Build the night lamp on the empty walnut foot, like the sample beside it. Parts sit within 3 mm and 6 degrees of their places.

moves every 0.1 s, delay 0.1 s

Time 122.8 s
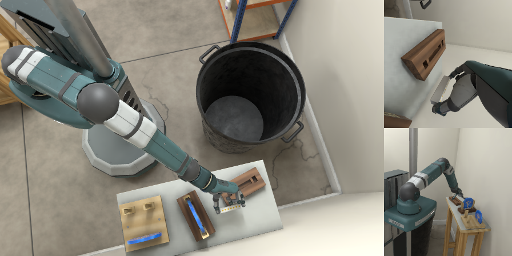C574 R530754250522562425596500528053t516501624i515593626m506544571e440654309

R501500501 B550503567
B546503561
R500500500 B537502549
B526501534
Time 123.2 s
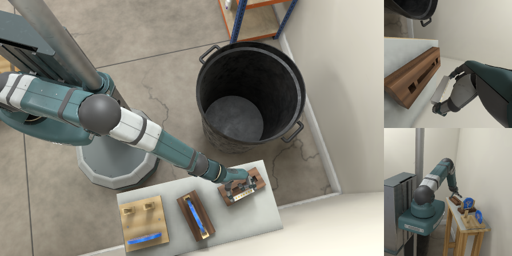C574 R543754263537562431588500548052t515501624i515593626m506544571e442654301

R499499500 B513501517
hold
R499499500
hold
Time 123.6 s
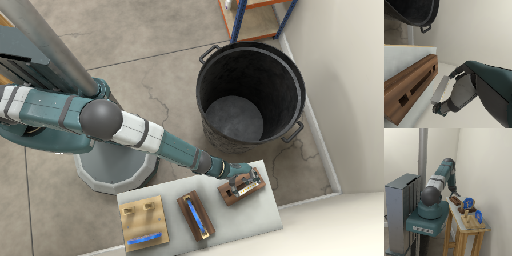C574 R545754266540562433586500552052t515501624i515593626m506544571e442654300

R500500499
hold
hold
R497508504500500499500
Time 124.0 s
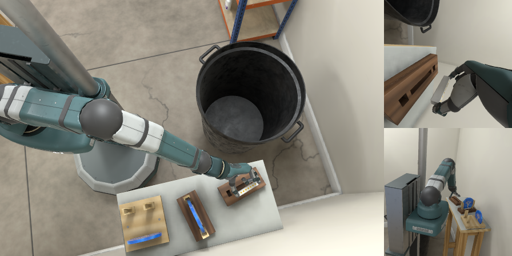C574 R545754266540562433586500551053t515501624i515593626m506544571e442654300

R494517506500499498500
R495520505
R498517503
R499510502
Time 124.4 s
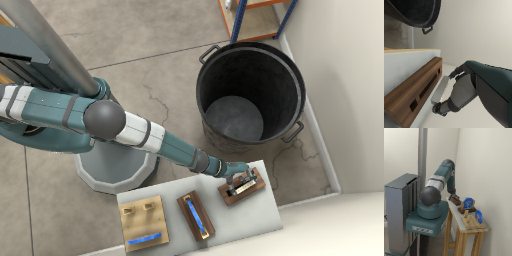C574 R543760268542561433585499552053t515501624i515593626m506544571e444657300

hold
R499500500
hold
hold
hold
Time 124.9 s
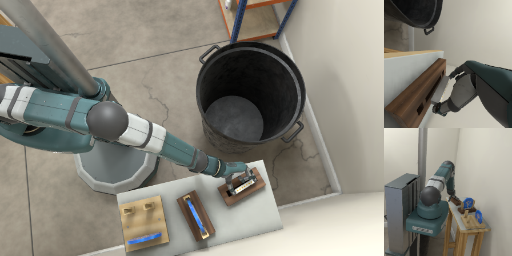C574 R543763268542561433585499552053t515501624i515593626m506544571e444659300

R500500500501501500500
R499501500502501500500
R498502500502501500500
R498502500502501500500
R498501500502501500500
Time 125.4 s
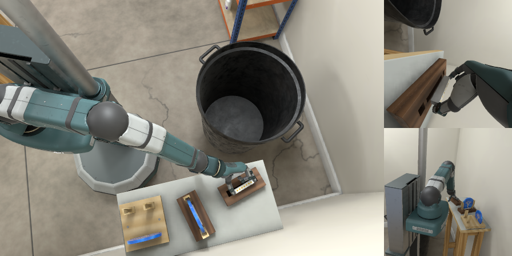C574 R543763268541563434586498551053t515501624i515593626m506544571e444659300

R498501500502501500500
R499503500
R499505501501501500500
R499506501
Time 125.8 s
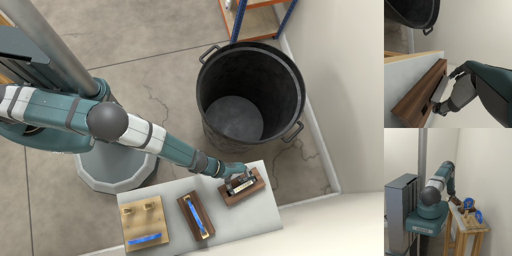C574 R542764268540564435587497550053t515501624i515593626m506544571e444659300

R499507500
R500505500t501503501i500498500
hold
hold
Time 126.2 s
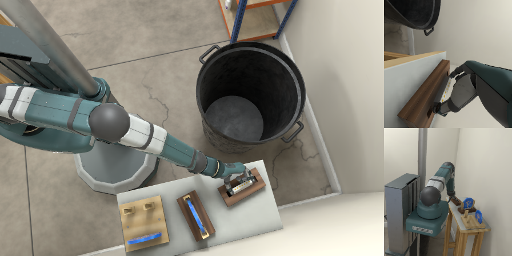C574 R542767268540565435587496549053t514501624i515593626m506544571e445661300

hold
R500499500
R500495500
R500491500
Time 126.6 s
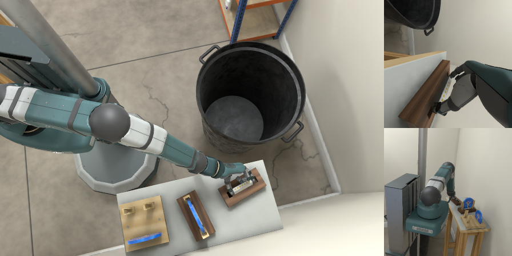C574 R542767268540565435587496549053t514501624i515593625m506544571e445661300

R500489501
R500491501
R500494500
hold
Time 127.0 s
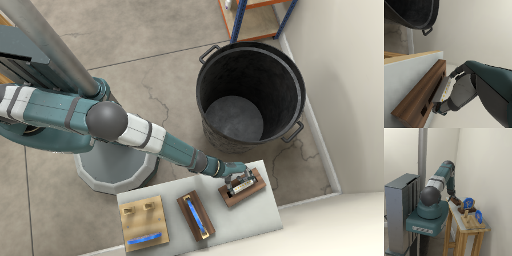C574 R542763268540565435587496549052t515501624i515593625m506544571e444658300

R499498500
hold
hold
hold
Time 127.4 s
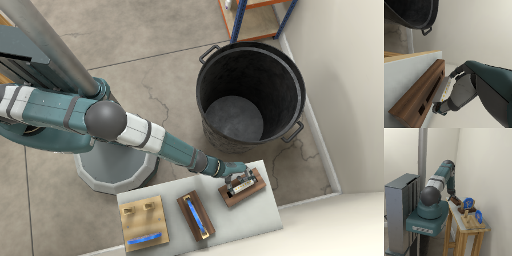C574 R542762268540565435587496549052t515501624i515593625m506544571e444657300

R500501500499500499500
R500501499
R500501499499500498500
R500500499498499498500
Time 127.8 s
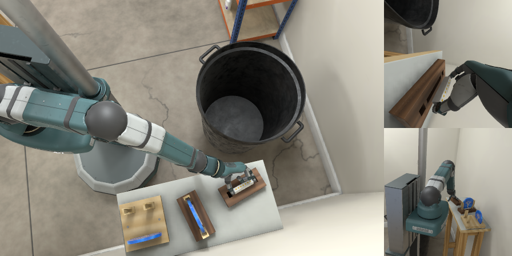C574 R542762268540564435587496550052t515501624i515593625m506544571e444658300

R499500500498499498500
R500500499
R500501499499500498500
R500501499498499498500t501502500i500497500
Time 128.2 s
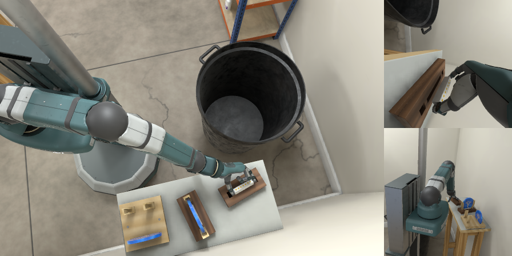C574 R542762268543561433586494550052t515501624i515593625m506544571e444659300

R499501499498499498500
hold
R499500499498500499500
R500500499498499498500
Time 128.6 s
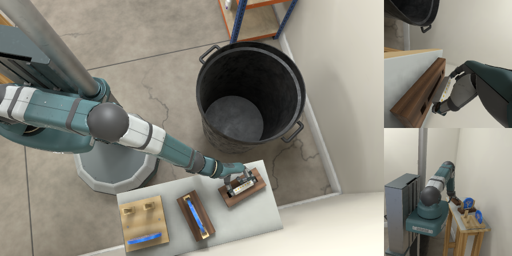C574 R542763267545559432586494551053t516501624i515593625m506544571e444660300

R500501500498500498500
R500501500498500498500
R500500499
R500500499498500499500
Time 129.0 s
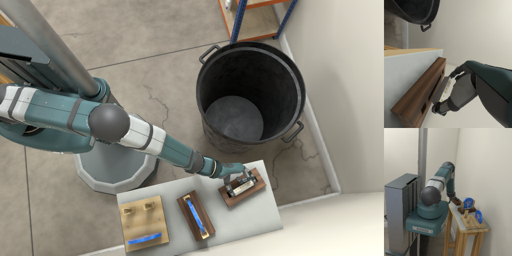C574 R542763267547555431585493552053t516501624i515593625m506544571e445661299

R500500499498500498500
R499501500498500498500
R499503500
R500504499499500499500
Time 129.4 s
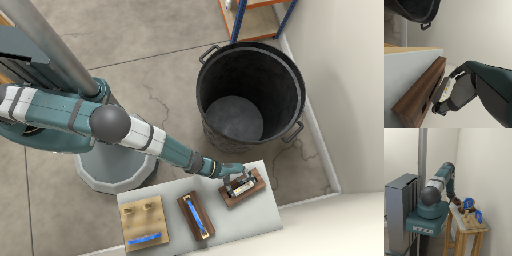C574 R542763267548553430585492553053t516501624i515593625m506544571e445662299

R500506499
R500507500
hold
R499502500
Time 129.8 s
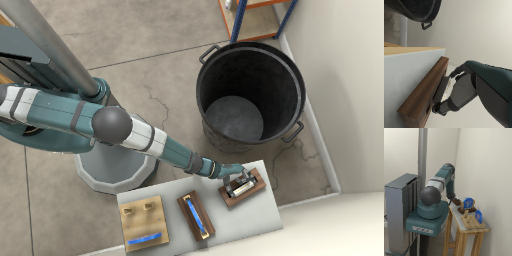C574 R542766266549552430585492553053t515501624i515593625m506544571e445664299

hold
hold
Rt500501501
Rt500501500i500499500
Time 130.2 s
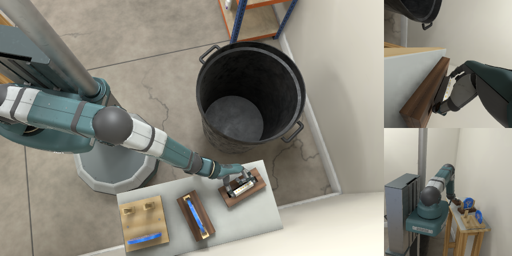C574 R542766266549552430585492553053t515501624i515594625m506544571e445665299

Rt500499500i500501500
Rt500497500i500504500
Rt500495500i500506500
Rt500492500i500507500m500500502
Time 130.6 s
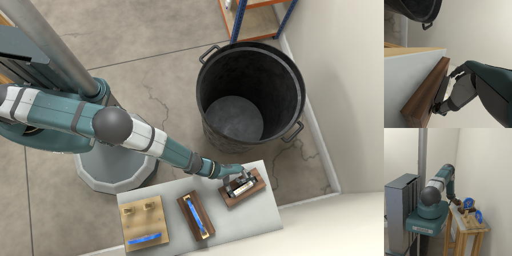C574 R542766266549552430585492553055t515500624i515595625m506544571e445665299

Rm500500503
Ri500501500
R499499501m500500502
R496495505500499500500
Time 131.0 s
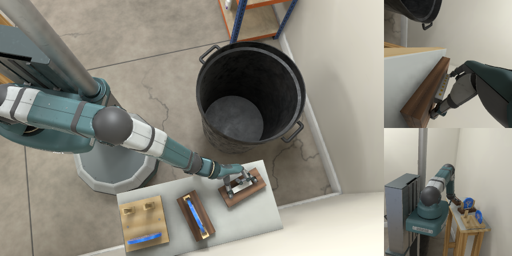C574 R542766266549552430585492553066t515492624i515602625m506544573e445665299

R493490510t500506500i500493500
R488486513500498500500t500512500i500486500
R482485513i500487500
R478485510t500510499i500488500
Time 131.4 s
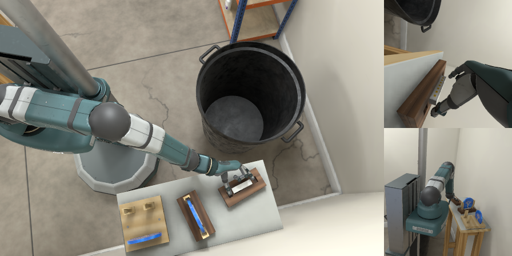C574 R539763270550552431584492554057t515498625i515594625m506544574e444659301

R478487507t500511500i500487500
R482490505t500513500i500489500
R487493503t500511500i500495500
R493496501t500503500i500497500
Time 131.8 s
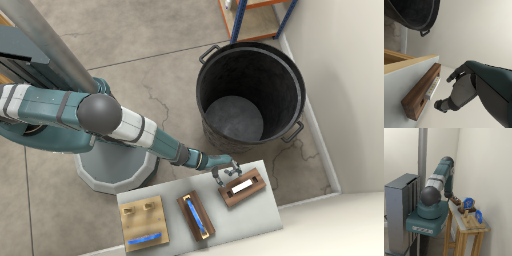C574 R530757274550552431583492555035t515511624i515578625m506544574e441650302

Rt500502500
Rt500498500i500499500
R500500499t501504500i501495500m500500499
Rt500502500i500499500m500500501
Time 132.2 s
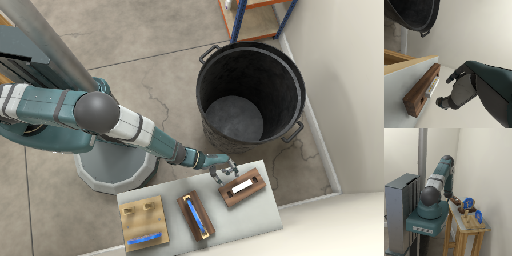C574 R529756274550552431583492555029t515516624i515576625m506544574e441649302

Rt501506499i501495499m500500499
Rt500501500i500502500m500500501 B496500497
B484500488
B468501477
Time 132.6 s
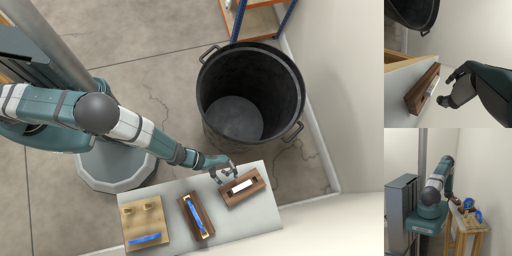C574 R528756273549552430584492553024t516519624i516573625m506544574e441649302

R500500502 B454501473
B447500471
B447500469
B454500470
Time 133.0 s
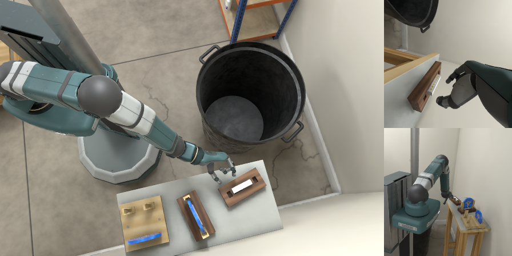C574 R526756276542552426589492545026t515518624i515575625m506544574e442649312

B466500477
B482499488
hold
R499500499
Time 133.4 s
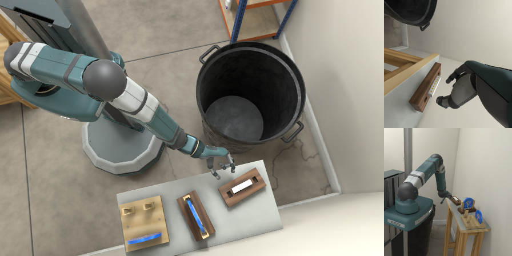C574 R525756279537552423592492539026t515518624i515575625m506544574e443649322

hold
hold
hold
hold
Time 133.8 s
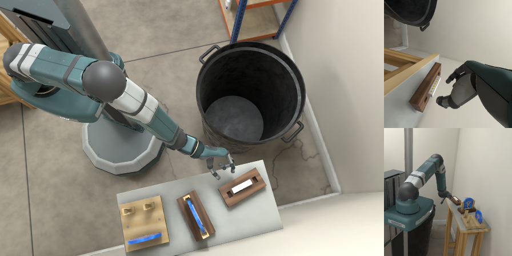C574 R525756279538552423592492539026t515518624i515575625m506544574e443649322

hold
hold
hold
R504501499497499499500t500492500i500507500 B500500500
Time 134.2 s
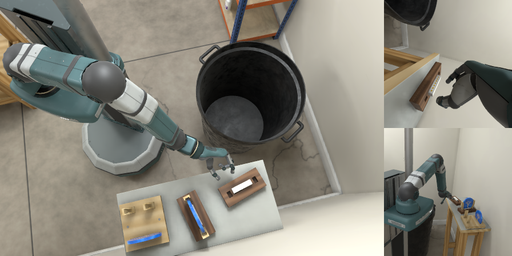C574 R525756278537552423592492539026t515518624i515575625m506544574e443649321

R509502498493497499500t500480500i500519500
R514503497490496498500t500474500i500526500
R518502497488496497500
R519503497487496497500t500487498i500512498
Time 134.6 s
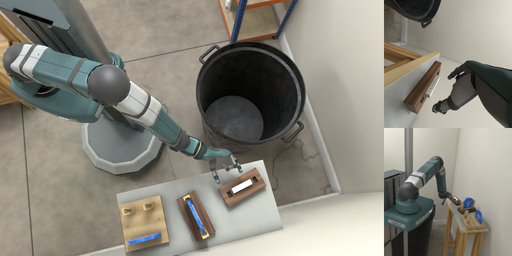C574 R529757277542542420590495544059t515497625i515598626m506544574e445653321

R517503497487496498500
R513503499490497498500
R509501500494498498500
R505500500497499499500t500499500
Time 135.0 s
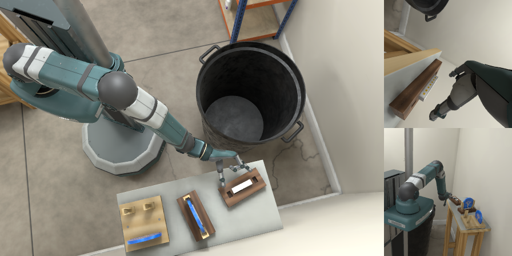C574 R536758276547528416587499549070t515489623i515604624m506544574e448661321

hold
hold
hold
hold
R503507495
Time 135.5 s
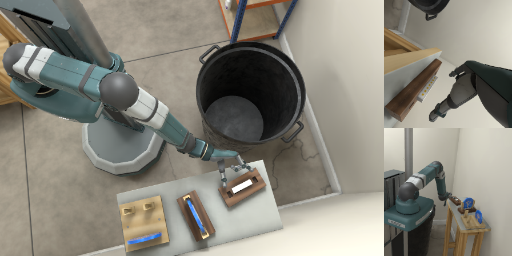C574 R537758276547526416587500549071t515488623i515604624m506544574e448663321

R506514490499501500500t500504501i500497501
R507518488
R507516489500501500500t500504501i500497501
R505513491500501500500t500504501i500497501m500500499
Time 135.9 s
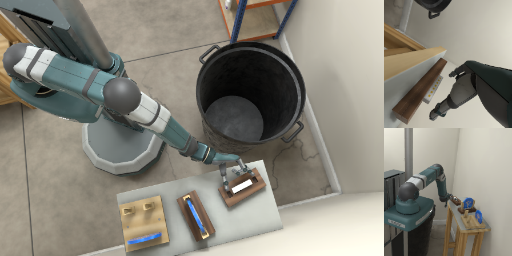C574 R539762272546525415588500548067t515491624i515602625m506544574e449669320

R503509493m500500498
R501505497i500499500m500500499
R501501499m500500499
R500500500t500501500m500500498
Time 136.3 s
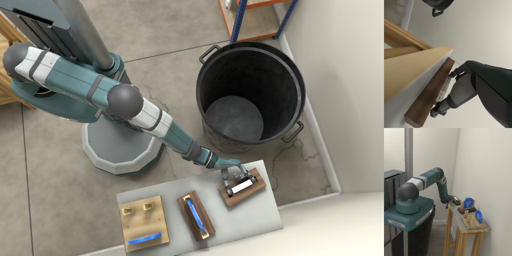C574 R541767269545525415588500547061t515495625i515599626m506544573e449674318

Rt500503499i500500499m500500501
Ri500501499
Rt500503499
Rt500501500i500506498
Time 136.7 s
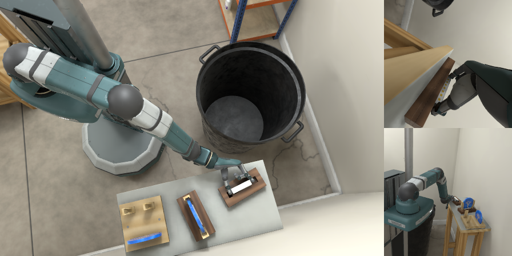C574 R541767269545525415588500547057t515497624i515594627m506544573e449675318

Ri500505499m500500499
Rt500503501i500503499m500500498
R500495500m500500497
R500487500501500500500
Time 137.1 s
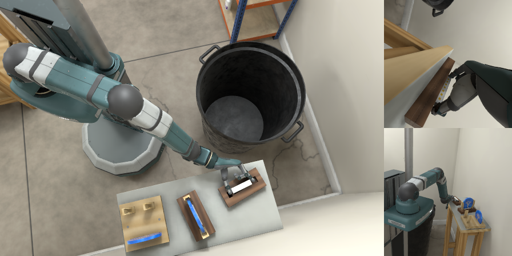C574 R541767269545525415588500547057t516498624i515597626m506544573e449675318

R500483500505501500500t500503500i500499499m500500502
R500486499511503501500i499498499
R500490499515504502500t499503499i499497499
R500493499516505503500t500503500i500496500
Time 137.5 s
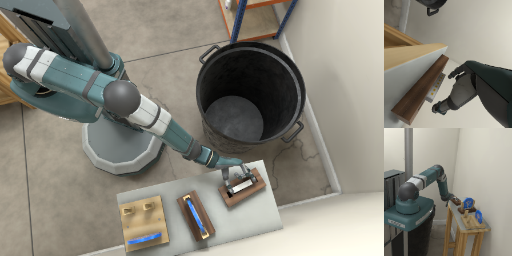C574 R541762269544532416589497545053t516502625i515595626m506544573e448668319

R500496499515504503500t499503500i500495500
Rt500505500i501495500
R500499500503501500500i500495500
Ri500495500
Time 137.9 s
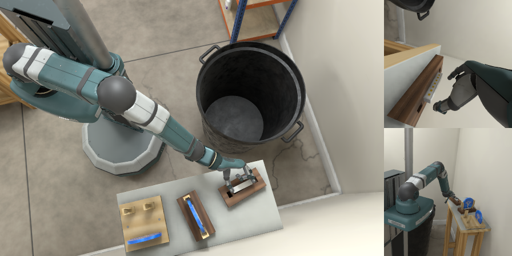C574 R541760269538549422592492539047t515505625i515590625m506544574e447663319

Rt500504500i500495500
Rt500504500i500495500
Rt500504500i500495500
Rt500504500i500495500
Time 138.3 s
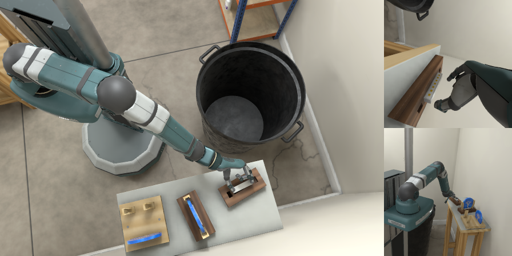C574 R541760269538550422592492539039t515510624i515584625m506544574e447662319

Ri500495500
Rt500503500i500495500
Rt500503500i500495500
Rt500504500i500495500
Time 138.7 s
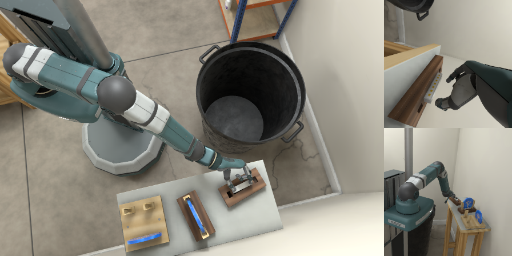C574 R541760269538550422592492539032t515514624i515578625m506544574e447662319

Rt500504500i500495500
Rt500504500i500495500
Rt500504500i500495500
Rt500504500i500495500
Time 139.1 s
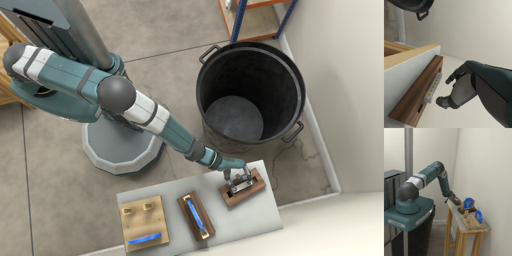C574 R541760269538550422592492539025t515518624i515572625m506544574e447662319

Rt500504500i500495500
Rt500505500i500495500
Rt500505500i500495500
Rt500505500i500495500
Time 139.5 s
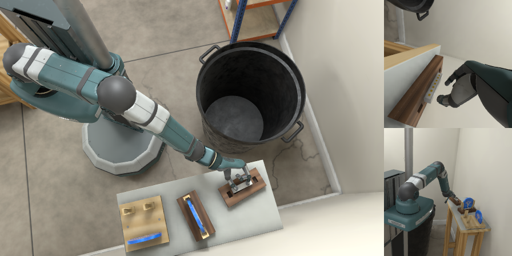C574 R541760269538550422592492539018t515522624i516567626m506544574e447662319

Rt500505500i500495500
Rt500505500i500495500
Rt499505500i500494500
Rt500505500i501494500
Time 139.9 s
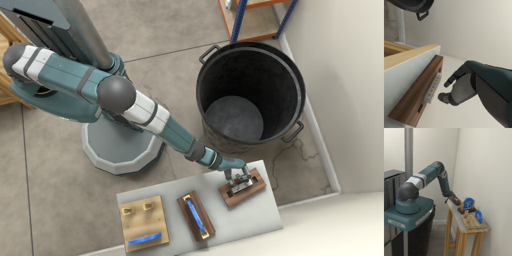C574 R541760269538550422592492539009t516528625i516561626m506544574e447662319

Rt500505500i501494500
Rt500505500i501494500
Rt500505500i501495500
Rt500497500i500503500
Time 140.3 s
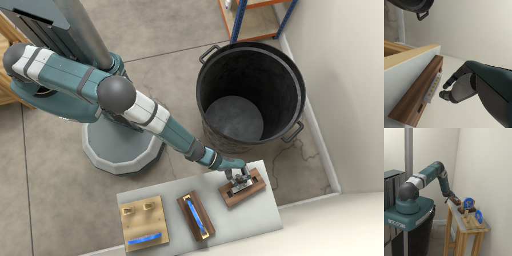C574 R541760269538550422592492539000t515534625i516554626m506544574e447662319

R500500500497499500500t500484500i499521500
R500501500495498499500t500471500i498531500
R499501501494498499500t500465500i499535501
R499501501493498499500t500466498i499536497
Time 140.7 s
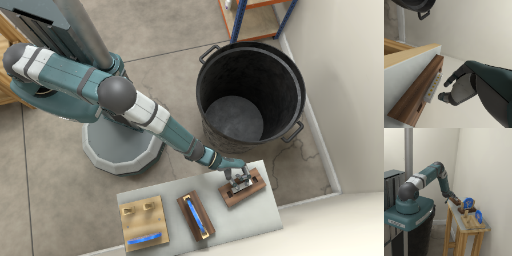C574 R541761269539546420591493541027t515517625i516575626m506544574e447664319

R500501500492498499500i500524497
R500501500493498499500
R500502501493498500500
R500501501493498500500
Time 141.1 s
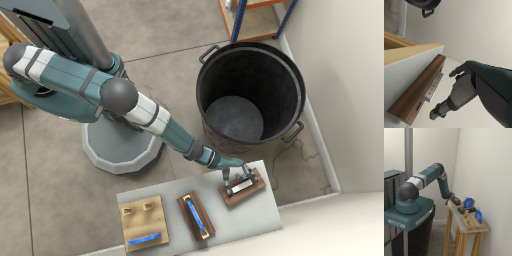C574 R541761269542538417590496544069t515490623i515603624m506544574e448666319

R500501500493498499500i500501500
R499501500494499499500
hold
hold
